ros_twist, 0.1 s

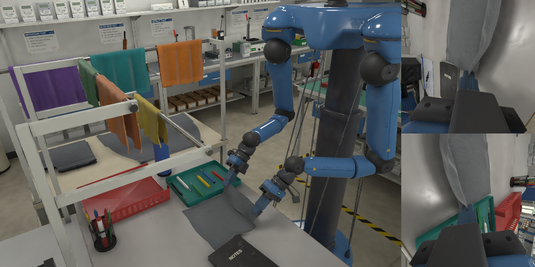R 420 -146 66, 70 8 -71, 72 -4 70, 2. L 434 54 66, 69 -16 -71, -71 4 -70, 2. Base. Camera 1057 674 834, -48 -76 -45, -83 56 -5

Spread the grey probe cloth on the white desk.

right_twist: {linear: {x: -0.055, y: 0.004, z: -0.057}, angular: {x: 0.01, y: 0.08, z: 0.00}}
right_gripper: {position: 0.002}
left_twist: {linear: {x: -0.057, y: 0.001, z: -0.059}, angular: {x: 0.00, y: 0.07, z: 0.00}}
left_gripper: {position: 0.002}
cmd_vel: {linear: {x: 0.000, y: 0.000}, angular: {z: 0.00}}
